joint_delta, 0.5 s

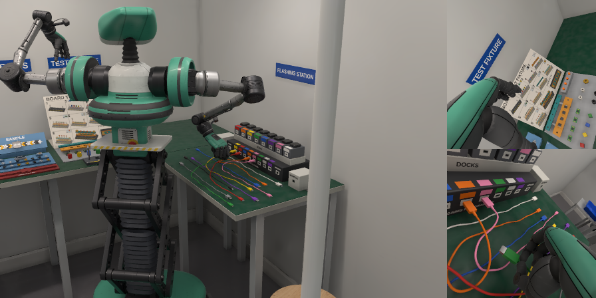R joints 78 64 -117 124 -118 99 8, 263 -323 54, 4 -3 -100, -47 -88 1, 0, tips 18 41 106, 19 55 108, 6 45 63, -10 43 56, -22 42 51. L joints -5 86 53 104 90 -99 11, 371 467 510, 0 0 -100, -100 0 0, 96, tips 15 12 123, 21 -106 124, 4 -106 125, -13 -107 122, -28 -104 102. Torso joints 342. Base. Camera -1636 -569 763, 94 12 -32, 12 -99 0

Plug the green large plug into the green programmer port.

R494645521432551451483500t503521484i505479484m500500500r500500500l500500500 B500500500
